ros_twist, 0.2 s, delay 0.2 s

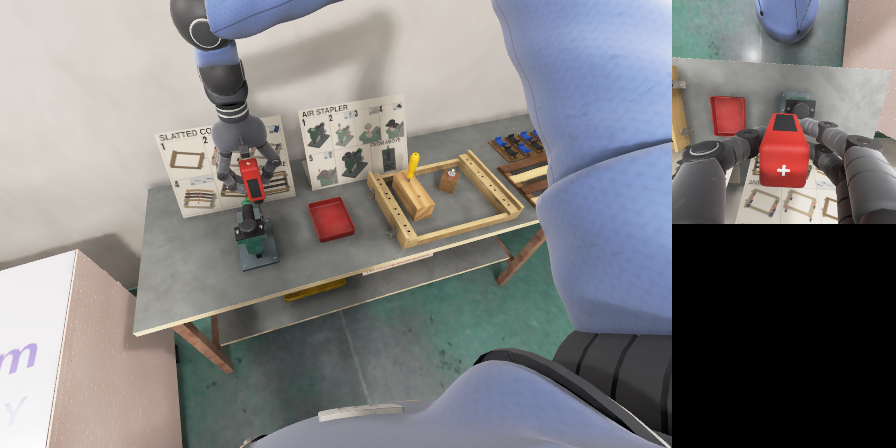R 716 15 344, 2 1 -100, -1 100 1, 36, tips 0 -30 176, 15 29 177, -15 29 177. Base. Head -17 51. Camera 133 -25 852, 60 -18 -78, -29 -96 0

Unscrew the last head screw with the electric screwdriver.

twist: {linear: {x: 0.000, y: -0.035, z: -0.117}, angular: {x: 0.00, y: 0.00, z: 0.00}}
gripper: {position: 0.021}
thumb: {thumb_x: 0.000, thumb_y: 0.000, thumb_z: 0.000}
index: {index_x: 0.000, index_y: 0.000, index_z: 0.000}
middle: {middle_x: 0.000, middle_y: 0.000, middle_z: 0.000}
cmd_vel: {linear: {x: 0.000, y: 0.000}, angular: {z: 0.00}}
head: {pan: 0.00, tilt: 0.00}
